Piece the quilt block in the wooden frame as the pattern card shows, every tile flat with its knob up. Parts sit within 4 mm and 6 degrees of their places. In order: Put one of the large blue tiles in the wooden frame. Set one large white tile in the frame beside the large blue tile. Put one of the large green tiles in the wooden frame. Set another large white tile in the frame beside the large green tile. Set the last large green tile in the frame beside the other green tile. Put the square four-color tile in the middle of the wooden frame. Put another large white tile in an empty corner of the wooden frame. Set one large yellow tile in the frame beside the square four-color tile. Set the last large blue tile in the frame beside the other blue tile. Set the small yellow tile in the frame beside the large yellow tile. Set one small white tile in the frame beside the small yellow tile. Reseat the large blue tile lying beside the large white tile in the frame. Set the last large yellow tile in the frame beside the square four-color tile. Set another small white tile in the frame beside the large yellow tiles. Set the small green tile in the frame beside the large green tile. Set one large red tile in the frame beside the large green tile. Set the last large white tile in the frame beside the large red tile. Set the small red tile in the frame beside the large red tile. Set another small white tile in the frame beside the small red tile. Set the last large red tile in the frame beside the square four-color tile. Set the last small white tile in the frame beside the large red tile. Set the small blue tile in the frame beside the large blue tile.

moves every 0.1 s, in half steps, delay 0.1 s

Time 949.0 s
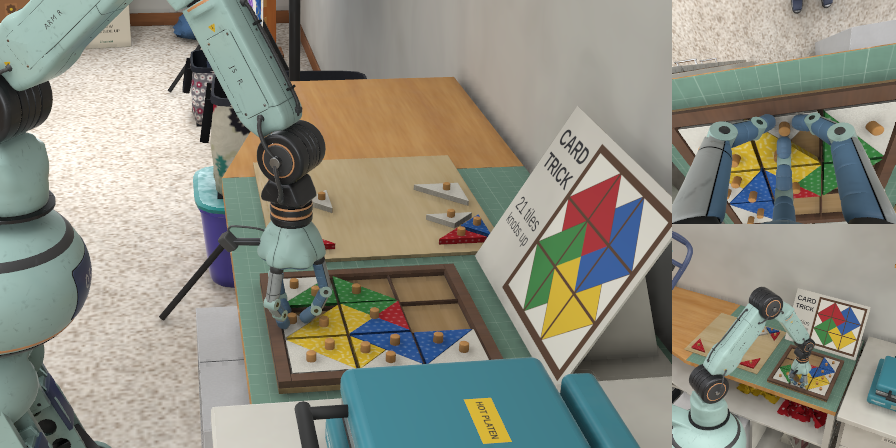C525 R487697607500600500549500587023t500480647i517510647m483510646e439566629

R500476502t500501500
R500466506
R498464518
R497470540
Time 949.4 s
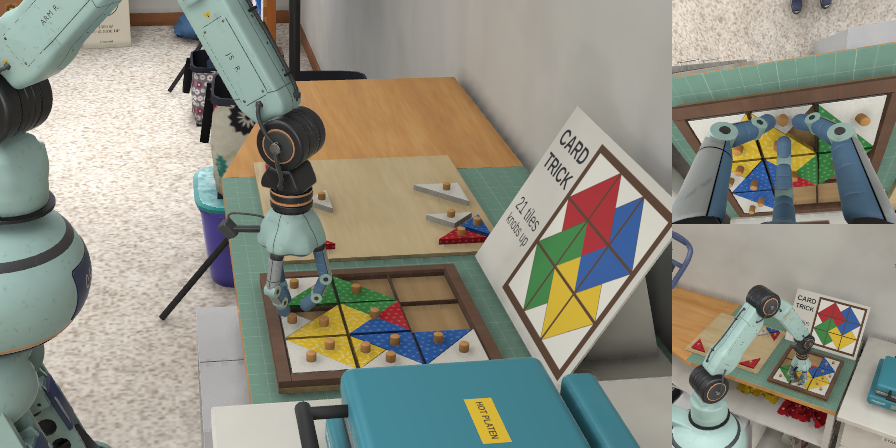C525 R487691608500600500549500587023t500480647i517510647m483510647e436564631

R495480568
R491490596
R489496614
R488500626
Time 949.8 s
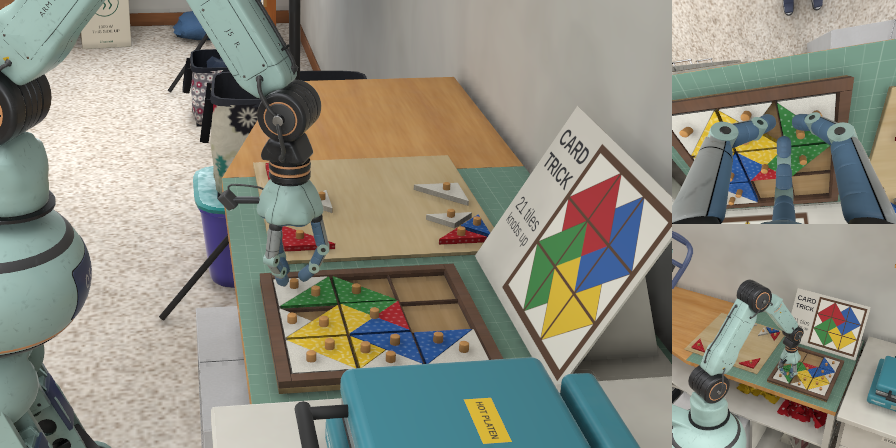C525 R485688625500600500549500587023t500481647i517510647m483510647e432559639

R488500628
R488500630
R488500634
R488500632
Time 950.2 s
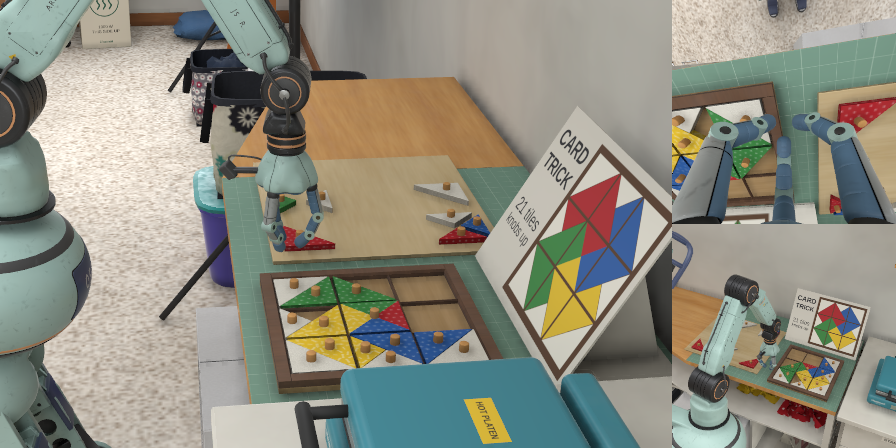C525 R483688653500600499549501587023t500481647i517510647m483510647e430556651

R490500632
R490500630
R488502632
R488502634
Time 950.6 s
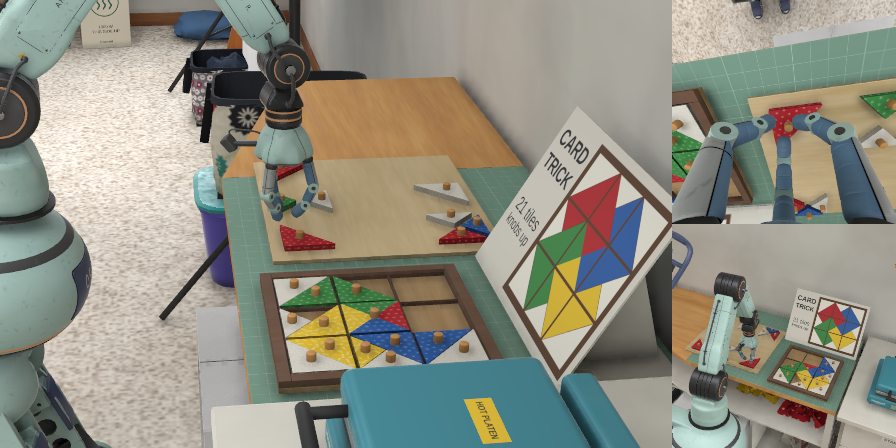C525 R481688681500600499549501587023t500481647i517510647m483510647e429557664

R490502628
R490502616
R491502600
R493504574
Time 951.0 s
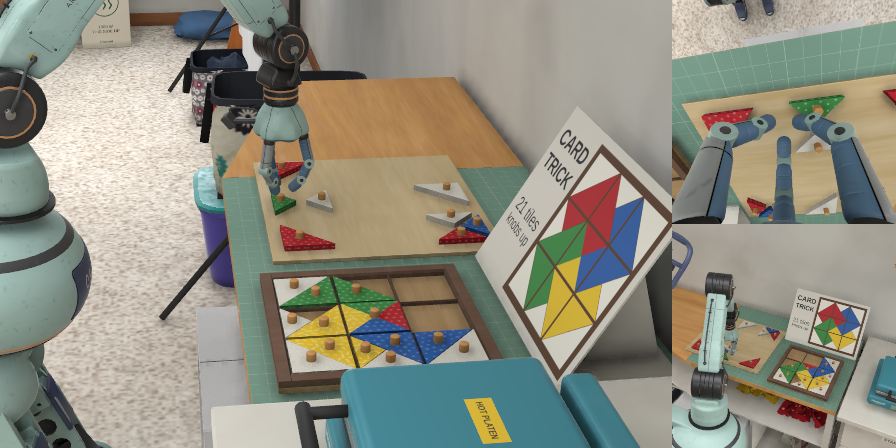C525 R478688708500600499549501587023t500481647i517510647m483510647e429560677

R497506550
R498508530
R500508512
R500508504
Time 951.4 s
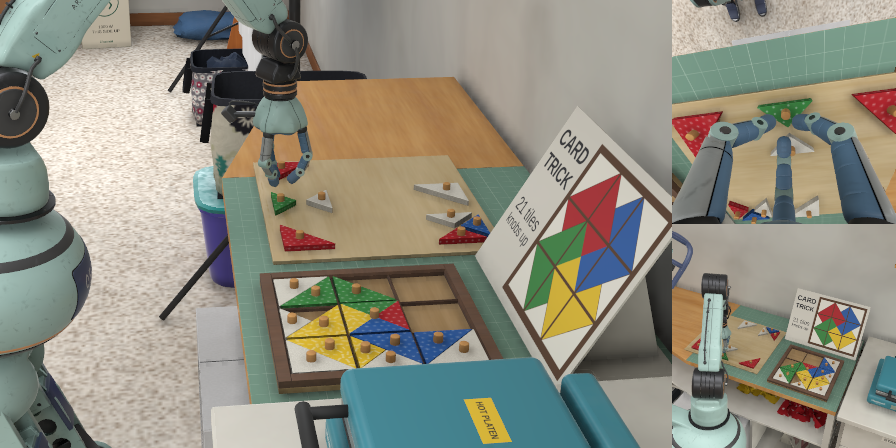C525 R477689718500600499549501587023t500481647i517510647m483510647e429563683

R500508500
R500506500
hold
hold
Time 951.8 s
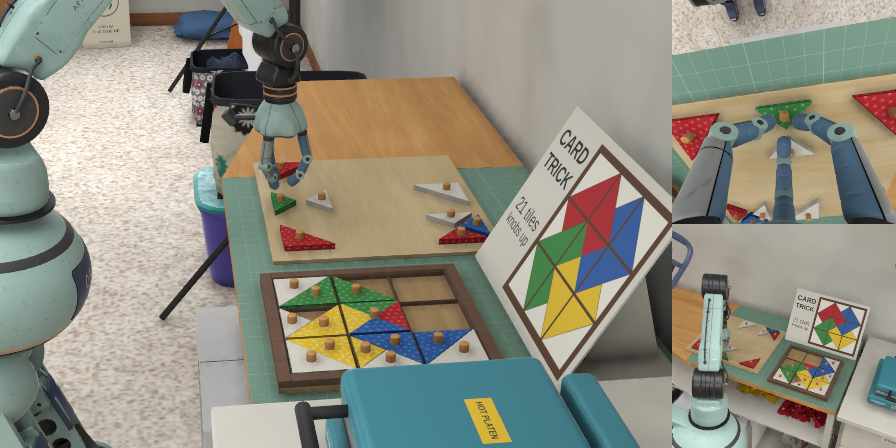C525 R477691718500600500549500587023t500481647i517510647m483510647e430564684

R500510498
R500518498
R500526498
R500530500
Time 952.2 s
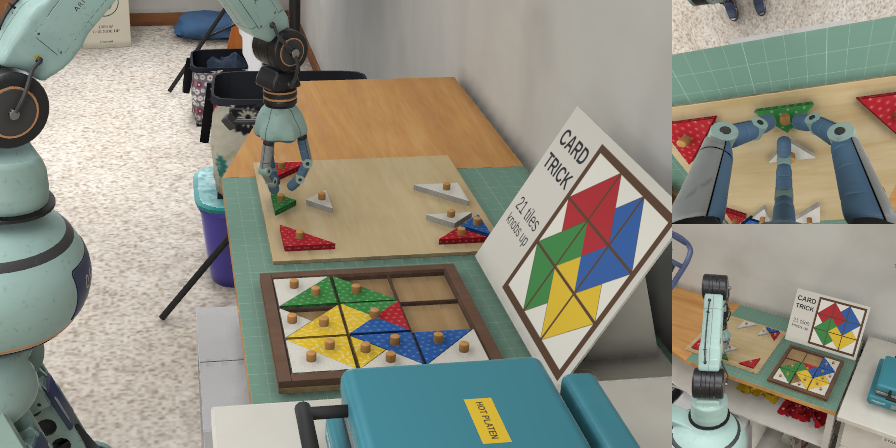C525 R477693718500600500549500587023t500481647i517510647m483510647e431565684

R500526500
R500516500t500505500i495497500m505497500
R500508500
Rt500505500i495497500m505497500
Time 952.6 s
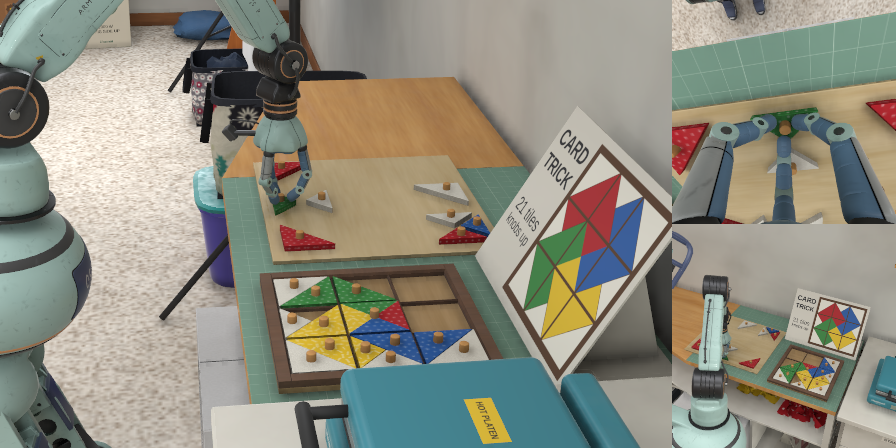C525 R477698718500600500549500587019t500483647i515509647m485509647e433568686

Rt500505500i495497500m505497500
Rt500505500i495497500m505497500
Rt500505499i499500499m501499499
Ri494497496m506497496
Rt500509494i486492491m513492491
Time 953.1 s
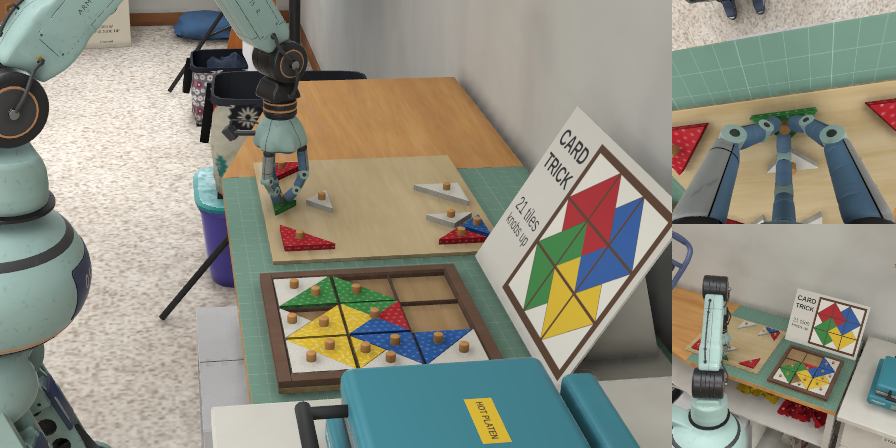C525 R477698718500600500549500587011t500488648i512507648m488506648e433568686

Rt500514492i480488487m520489487
Rt500514492i480488487m520488487
R500498500m520489488
R500488500
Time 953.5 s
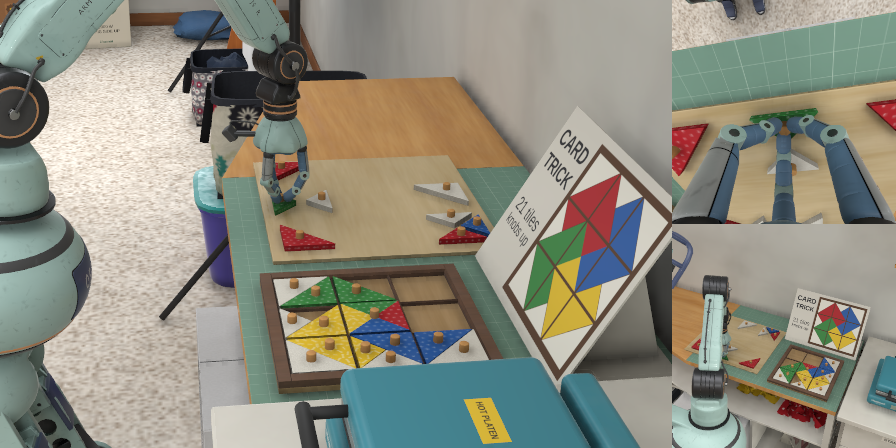C525 R477698718500600500549500587008t500489646i511506646m490506646e434568686

R500474500m519490488
R500458496500502500500
R502450488500506500500
R506454468500514500500
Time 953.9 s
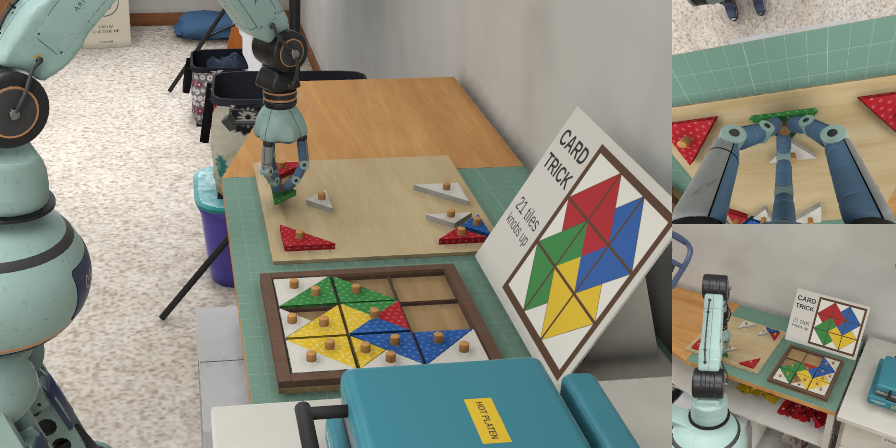C525 R477691717500600500550500586008t500489646i511506646m490506646e431565684

R509466446500524500500
R515482418500536500500
R517494398500544500500
R519500386500550500500
